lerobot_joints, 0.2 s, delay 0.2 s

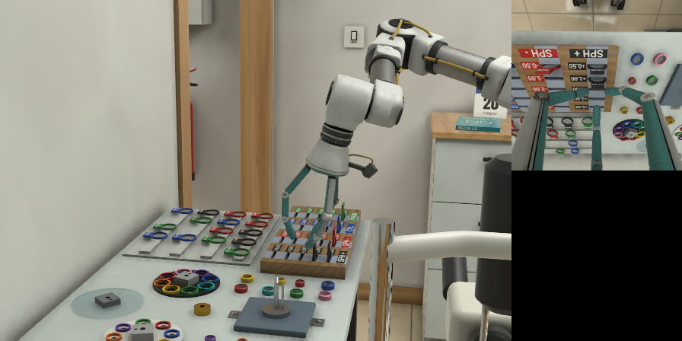R joints 112 28 -107 128 81 -75 37, 522 2 67, 26 2 -96, 42 90 13, 34, tips 0 -23 199, 20 12 200, -20 11 199. Torso joints 291. Base. Camera 244 1353 542, 26 -93 -24, -96 -27 0
{"j1.pos": 112.3, "j2.pos": 28.1, "j3.pos": -107.1, "j4.pos": 127.8, "j5.pos": 81.1, "j6.pos": -75.3, "j7.pos": 36.8, "grip.pos": 19, "thumb_x.pos": 0.0, "thumb_y.pos": -23.3, "thumb_z.pos": 199.5, "index_x.pos": 20.4, "index_y.pos": 12.1, "index_z.pos": 199.8, "middle_x.pos": -19.6, "middle_y.pos": 11.3, "middle_z.pos": 199.2, "t1.pos": 291.5, "forward.pos": 0.0, "left.pos": 0.0, "turn_left.pos": 0.0}

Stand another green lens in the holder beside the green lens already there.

{"j1.pos": 109.9, "j2.pos": 27.5, "j3.pos": -109.4, "j4.pos": 117.2, "j5.pos": 74.9, "j6.pos": -71.9, "j7.pos": 29.1, "grip.pos": 19, "thumb_x.pos": 0.0, "thumb_y.pos": -23.3, "thumb_z.pos": 199.4, "index_x.pos": 20.7, "index_y.pos": 12.3, "index_z.pos": 199.8, "middle_x.pos": -20.0, "middle_y.pos": 11.4, "middle_z.pos": 199.3, "t1.pos": 292.7, "forward.pos": 0.1, "left.pos": 0.1, "turn_left.pos": 0.0}
